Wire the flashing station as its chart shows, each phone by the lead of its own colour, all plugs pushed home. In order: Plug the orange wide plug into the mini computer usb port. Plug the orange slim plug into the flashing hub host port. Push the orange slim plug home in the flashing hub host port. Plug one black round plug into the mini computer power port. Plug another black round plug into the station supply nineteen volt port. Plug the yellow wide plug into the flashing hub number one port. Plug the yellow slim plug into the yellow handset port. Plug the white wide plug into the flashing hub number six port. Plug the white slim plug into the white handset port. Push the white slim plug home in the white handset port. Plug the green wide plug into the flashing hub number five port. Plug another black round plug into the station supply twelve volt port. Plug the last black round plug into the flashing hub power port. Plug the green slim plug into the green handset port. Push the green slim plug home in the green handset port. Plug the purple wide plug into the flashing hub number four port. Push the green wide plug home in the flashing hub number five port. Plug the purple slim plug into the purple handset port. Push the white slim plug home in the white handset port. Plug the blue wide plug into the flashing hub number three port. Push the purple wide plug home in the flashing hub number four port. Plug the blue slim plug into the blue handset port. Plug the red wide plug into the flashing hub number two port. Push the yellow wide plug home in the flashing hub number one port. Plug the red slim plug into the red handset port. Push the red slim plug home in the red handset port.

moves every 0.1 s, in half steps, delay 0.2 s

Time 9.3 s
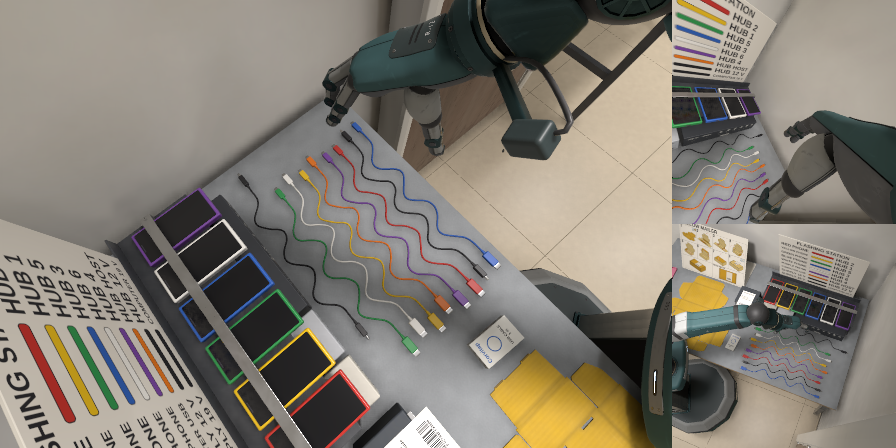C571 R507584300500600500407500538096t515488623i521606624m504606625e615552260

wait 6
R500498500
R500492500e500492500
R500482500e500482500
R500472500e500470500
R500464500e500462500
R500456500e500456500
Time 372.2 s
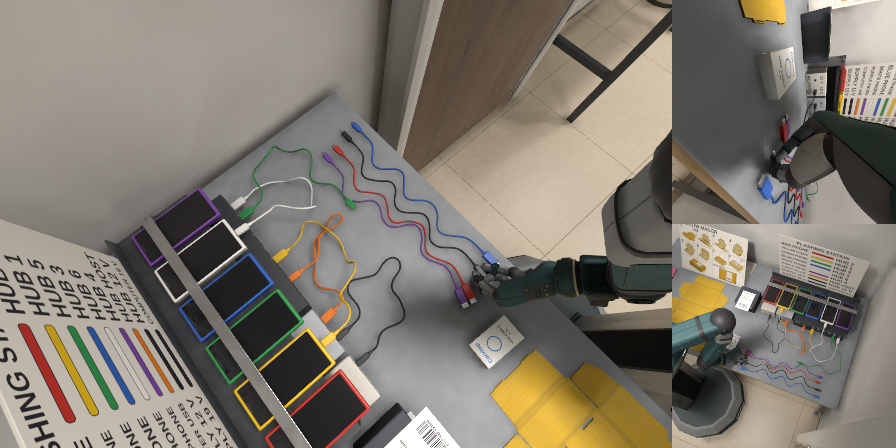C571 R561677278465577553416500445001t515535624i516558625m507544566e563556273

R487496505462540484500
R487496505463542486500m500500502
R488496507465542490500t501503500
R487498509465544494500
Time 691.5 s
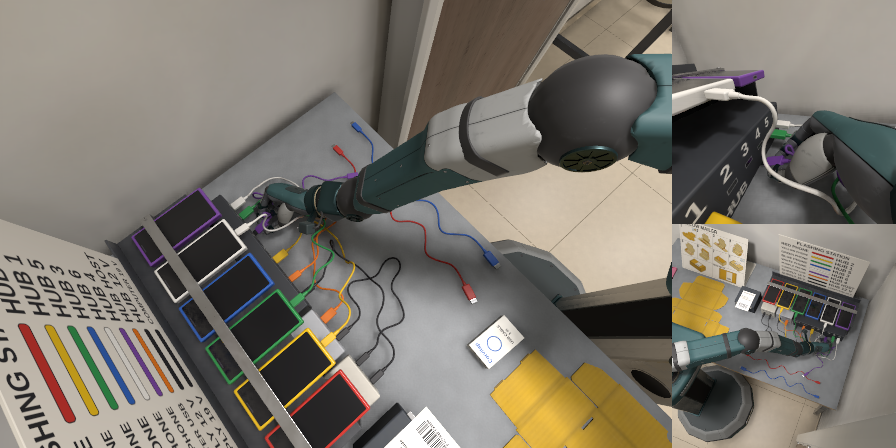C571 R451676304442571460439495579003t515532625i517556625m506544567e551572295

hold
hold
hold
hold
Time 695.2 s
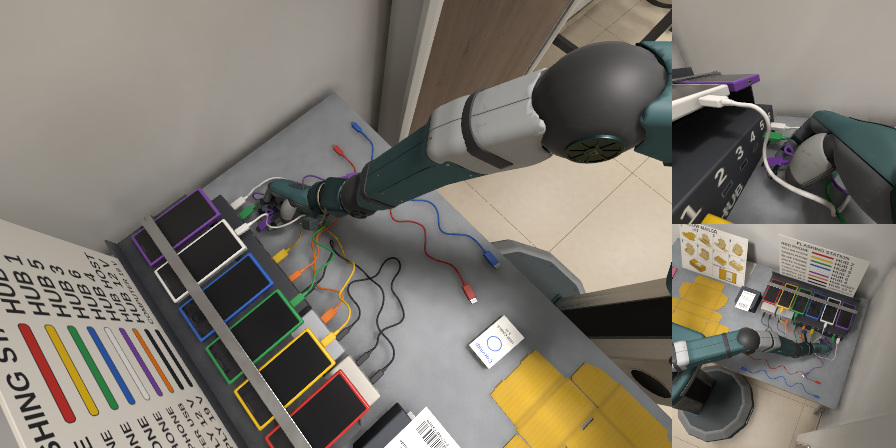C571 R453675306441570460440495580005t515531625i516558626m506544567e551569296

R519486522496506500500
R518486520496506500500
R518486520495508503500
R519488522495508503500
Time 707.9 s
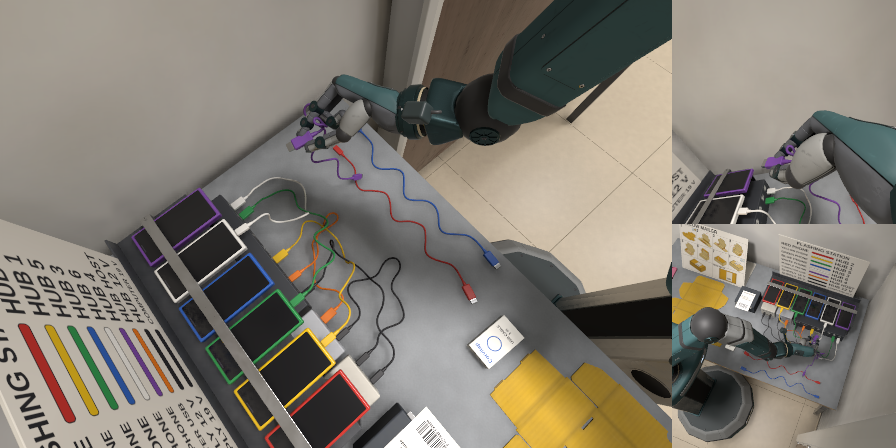C571 R483607314420548464459500591002t513533624i517555626m506545563e572506298

R519422480500498500500t503511497i501488496
R519422480500498500500t503509498i501490497
R519424480500498500500
R519422480500498500500
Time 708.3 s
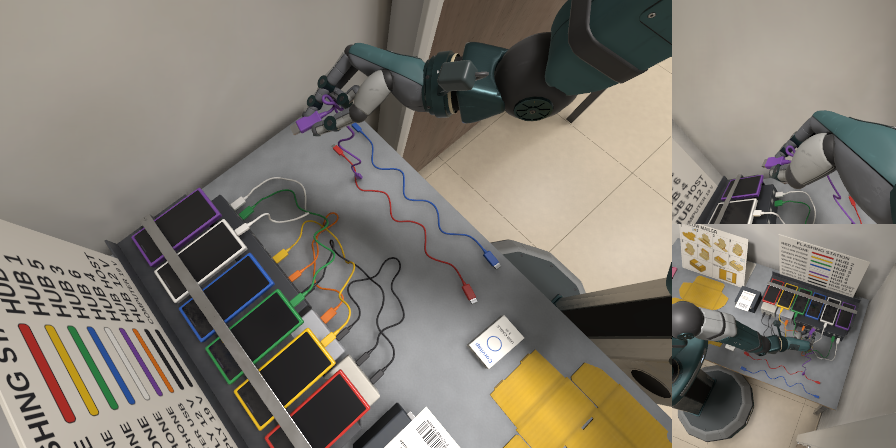C571 R488590310420547463458500591002t513533624i516555626m506545563e584494293

R519422480500498500500
R521422480500496500500
R519422480
R519422480
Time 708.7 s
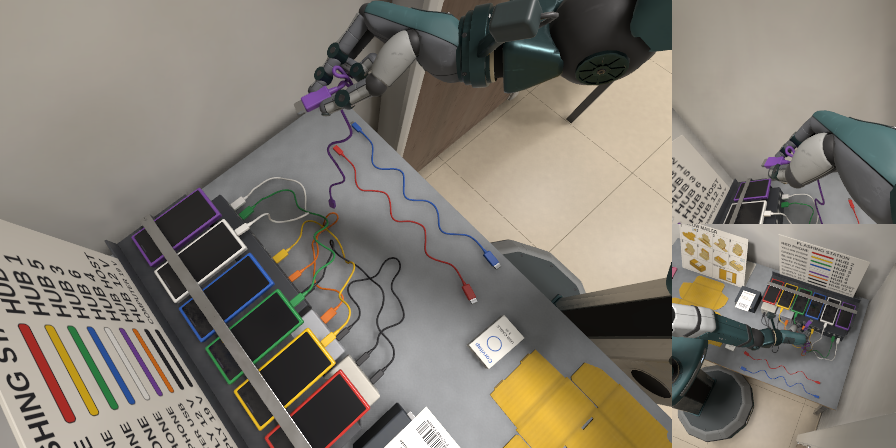C571 R492575306421547461456500590003t514532625i516556627m506545563e598484289

R519422480500496500500
R519426480
R514452488
R504482495
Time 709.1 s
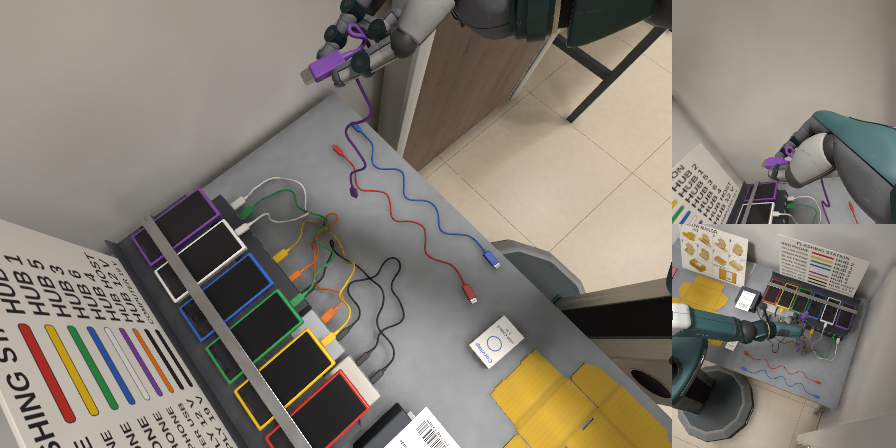C571 R496559303422547460454500589004t514532625i516556627m506545563e613479284

hold
hold
hold
hold
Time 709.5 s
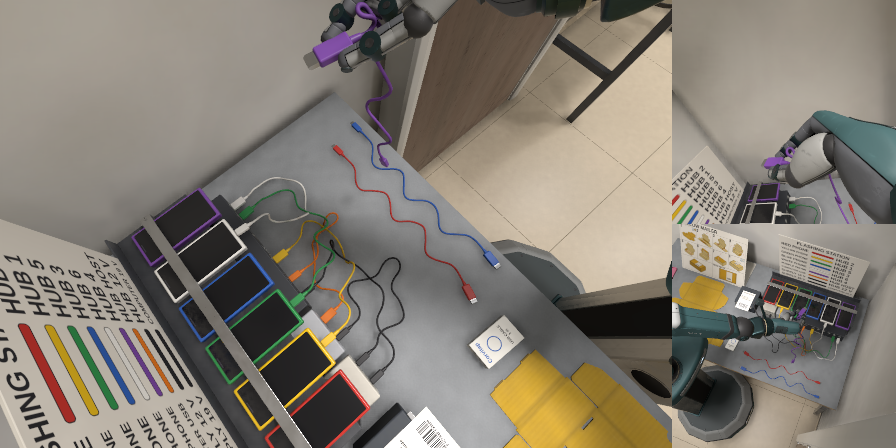C571 R497555302422547459454500589004t514532625i516557627m506545563e619477283

hold
hold
hold
hold
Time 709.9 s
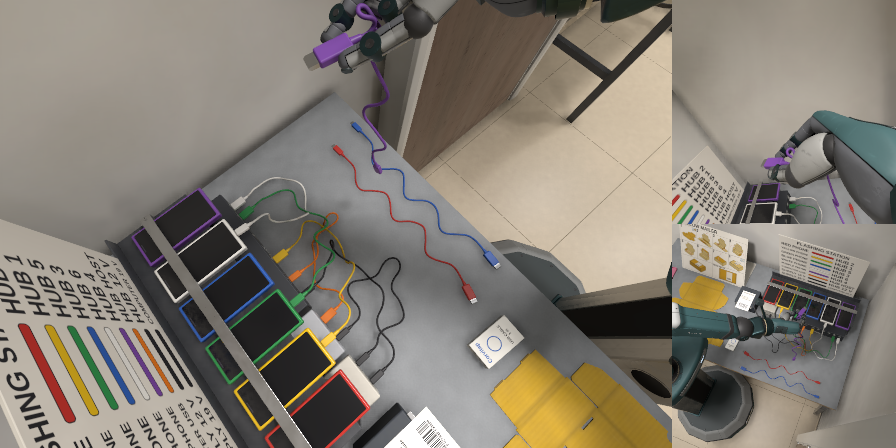C571 R497555302422547459454500589005t514531625i516557627m506545563e619477283

hold
hold
hold
hold
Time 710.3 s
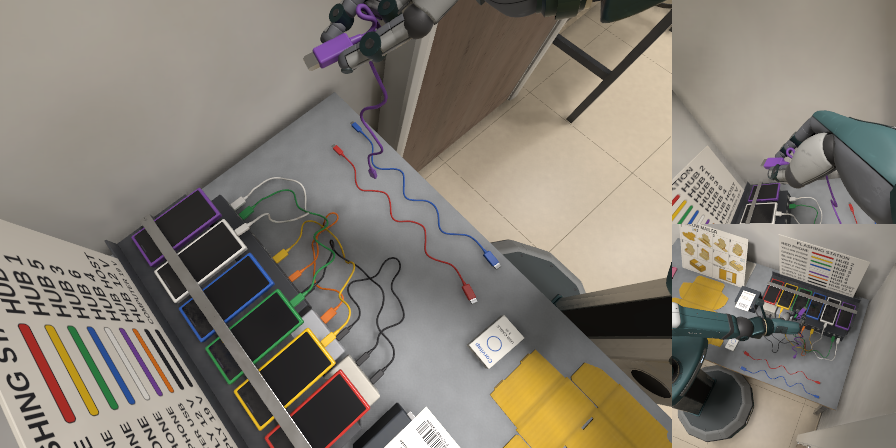C571 R497555302422547459454500589005t514531625i516557627m506545563e619477283

hold
hold
hold
hold
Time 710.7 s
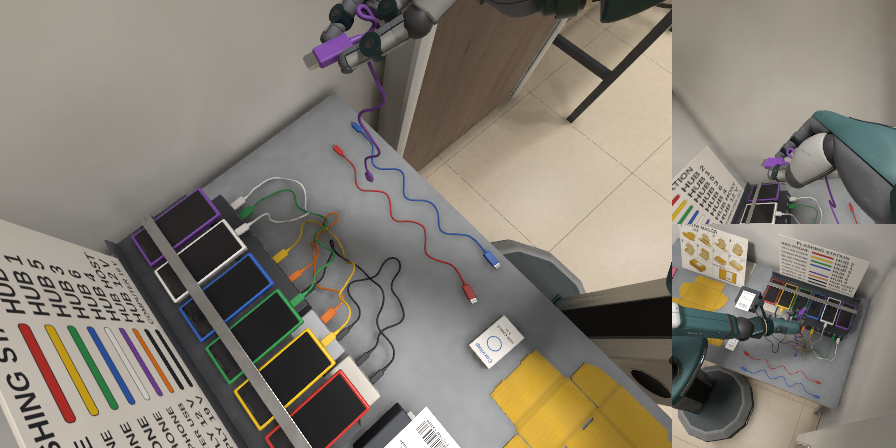C571 R497555302422547459454500589005t514531625i516557627m506545563e619477283

hold
hold
hold
hold
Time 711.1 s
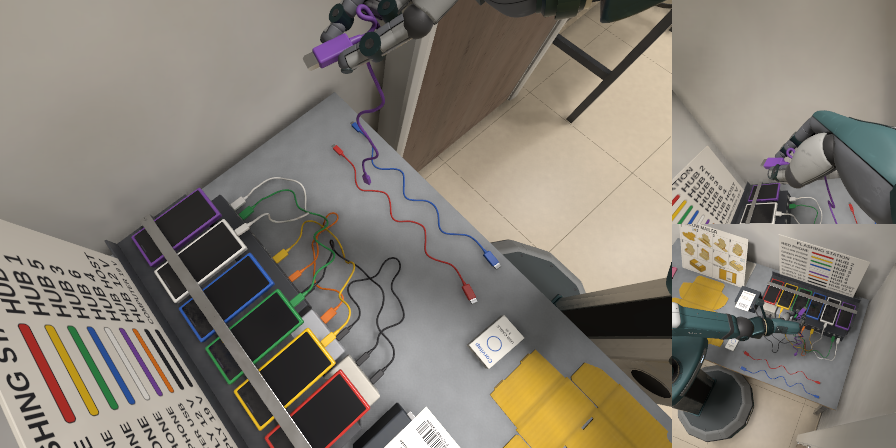C571 R497555302422547459454500589005t514531625i516557627m506545563e619477283

hold
hold
hold
hold
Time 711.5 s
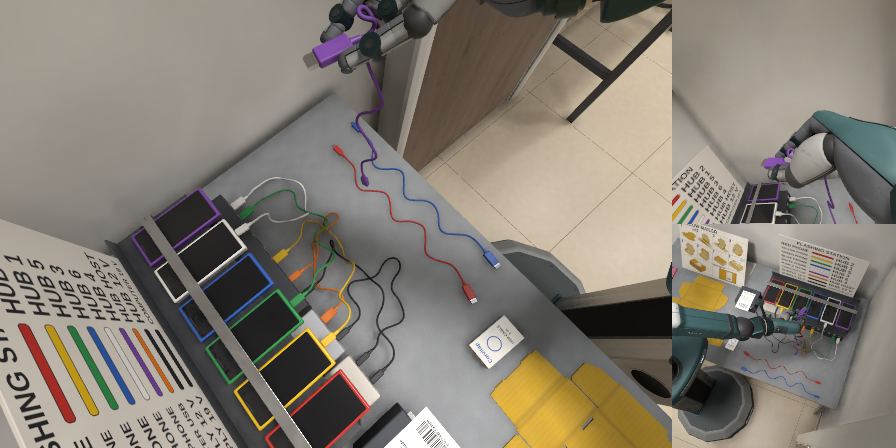C571 R497555302422547459454500589005t514531625i516557627m506545563e619477283

hold
hold
hold
hold
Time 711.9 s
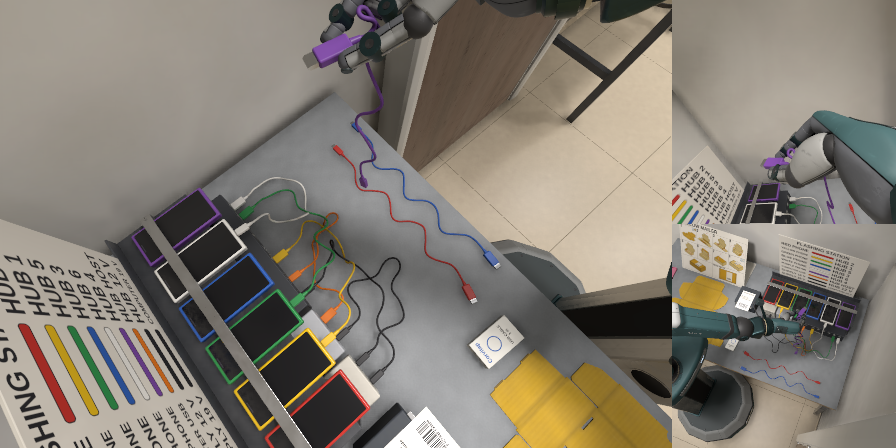C571 R497555302422547459454500589005t514531625i516557627m506545563e619477283

hold
hold
hold
hold
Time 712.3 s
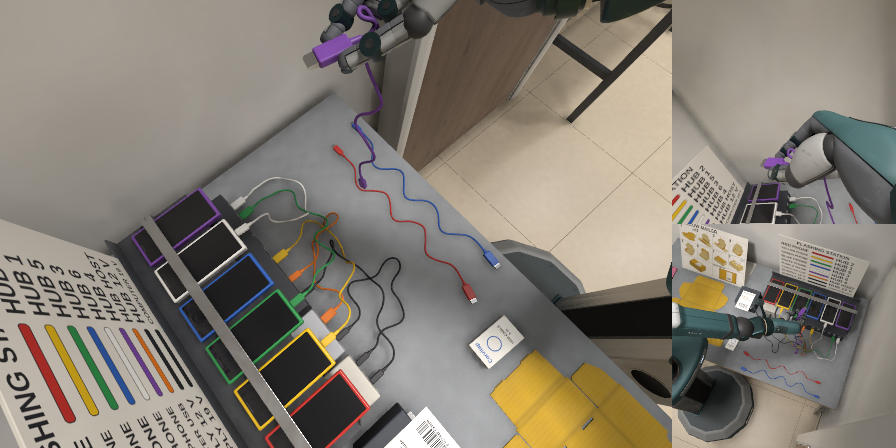C571 R497555302422547459454500589005t514531625i516557627m506545563e619477283

hold
hold
hold
hold
hold
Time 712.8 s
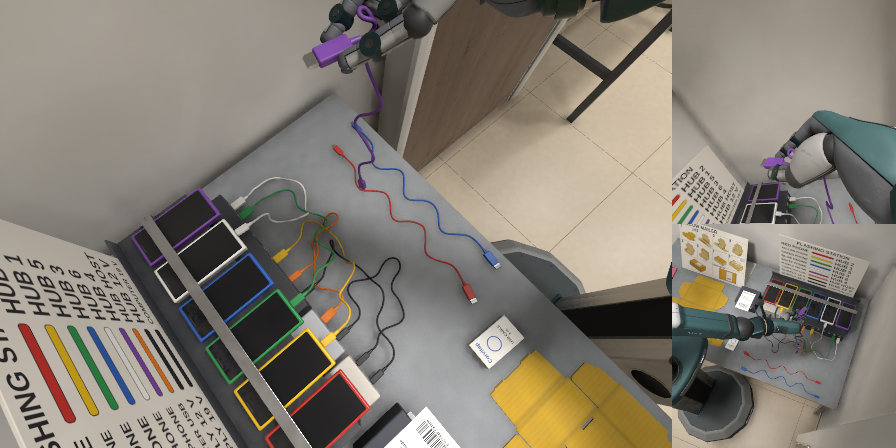C571 R497555302422547459454500589005t514531625i516557627m506545563e619477283

hold
hold
hold
hold
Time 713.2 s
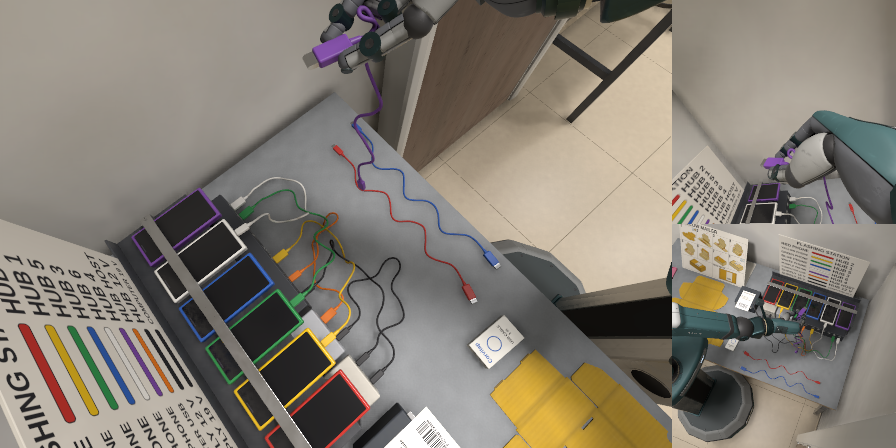C571 R497555302422547459454500589005t514531625i516557627m506545563e619477283

hold
hold
hold
hold
hold
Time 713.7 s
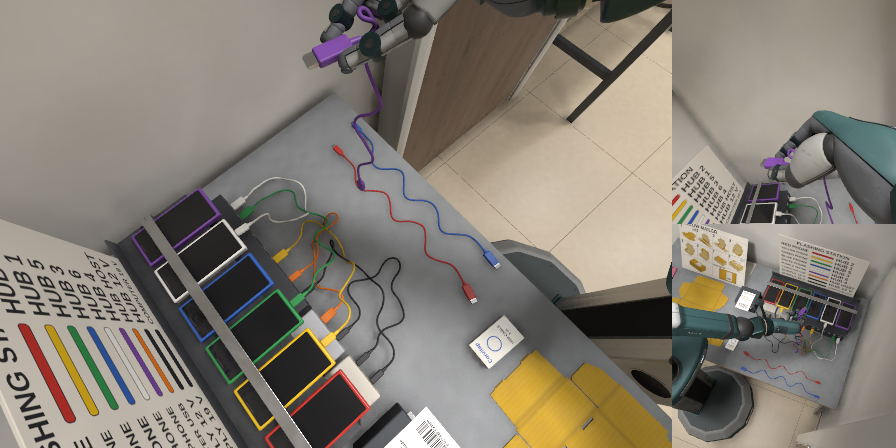C571 R497555302422547459454500589005t514531625i516557627m506545563e619477283

hold
hold
hold
hold
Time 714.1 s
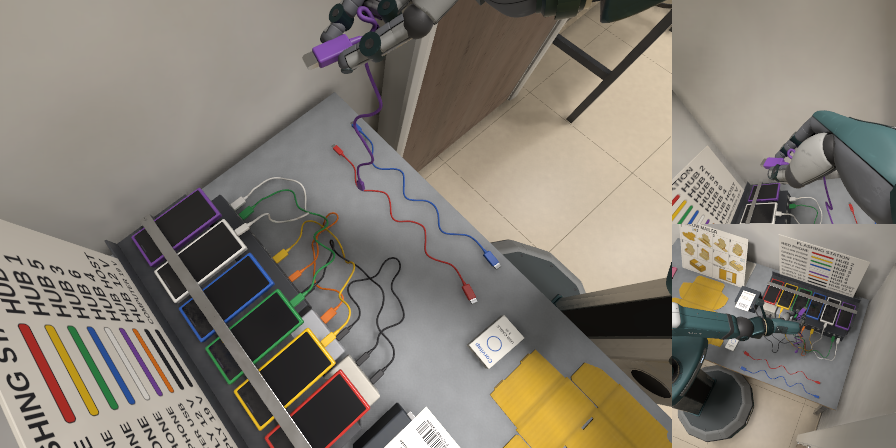C571 R497555302422547459454500589005t514531625i516557627m506545563e619477283

hold
hold
hold
hold
hold
